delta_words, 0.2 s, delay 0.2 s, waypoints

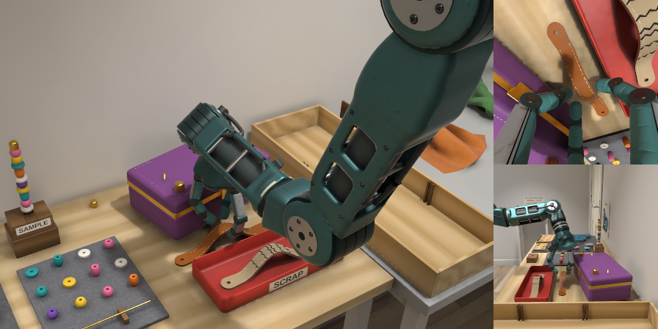R -25 699 869, -4 100 5, -45 3 -89, 30, tips 0 -14 152, 35 20 153, -13 7 152. Base. Camera 754, 2 56 83, 100 -3 0

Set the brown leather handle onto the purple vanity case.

R right 1 down 9 near 2 tipaway 0 close 1t500500500i500500500m500501500 B500500500
